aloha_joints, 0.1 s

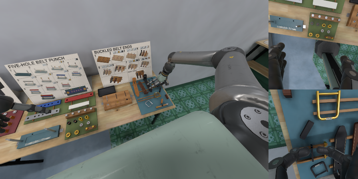R joints 85 59 -115 75 -55 16 24, 531 -436 31, 1 21 -98, 9 97 21, 13, tips 0 -16 129, 23 102 130, 0 15 131, -23 103 129. L joints 152 61 -136 128 -84 28 -123, 399 338 347, 0 0 -100, 0 -100 0, 126, tips 0 76 145, 23 -74 147, 0 -74 147, -23 -74 147. Torso joints 791. Base. Head -22 54. Camera 122 -28 708, 54 -22 -81, -37 -93 0
[2.659, 1.060, -2.369, 2.228, -1.458, 0.488, -2.149, 1.00, 0.000, 0.076, 0.145, 0.023, -0.074, 0.147, 0.000, -0.074, 0.147, -0.023, -0.074, 0.147, 1.479, 1.023, -2.016, 1.316, -0.968, 0.271, 0.426, 0.10, 0.000, -0.016, 0.129, 0.023, 0.102, 0.130, 0.000, 0.015, 0.131, -0.023, 0.103, 0.129, 0.791, 0.000, 0.000, 0.000, -0.384, 0.943]

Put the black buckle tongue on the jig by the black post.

[2.660, 1.060, -2.368, 2.229, -1.458, 0.488, -2.149, 1.00, 0.000, 0.076, 0.145, 0.023, -0.074, 0.147, 0.000, -0.074, 0.147, -0.023, -0.074, 0.147, 1.453, 1.012, -2.014, 1.298, -0.945, 0.271, 0.423, 0.11, 0.000, -0.017, 0.129, 0.023, 0.102, 0.130, 0.000, 0.015, 0.131, -0.023, 0.102, 0.129, 0.791, 0.000, 0.000, 0.000, -0.381, 0.944]
